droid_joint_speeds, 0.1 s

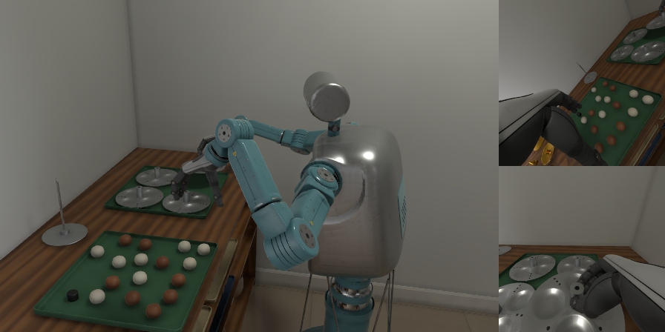R joints 72 39 -39 65 77 -57 26, 716 -267 120, 7 63 -77, 99 -11 0, 17, tips 15 33 123, 21 66 125, 4 64 125. L joints -49 81 113 122 99 -100 24, 358 440 320, 0 0 -100, -100 0 0, 96, tips 15 12 123, 21 -106 124, 4 -106 125. Torso joints 199. Base. Camera -146 1354 841, 35 -86 -38, -92 -38 2

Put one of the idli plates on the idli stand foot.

[0.00, 0.60, -0.20, 1.01, -0.58, -0.03, 1.48, 0.98, 0.000, 0.000, 0.000, 0.000, 0.000, 0.000, 0.000, 0.000, 0.000, 0.00, 0.00, 0.00, -0.01, 0.00, 0.00, -0.01, 0.00, 0.000, 0.000, 0.000, 0.000, 0.000, 0.000, 0.000, 0.000, 0.000, -0.001, 0.000, 0.000, 0.00]
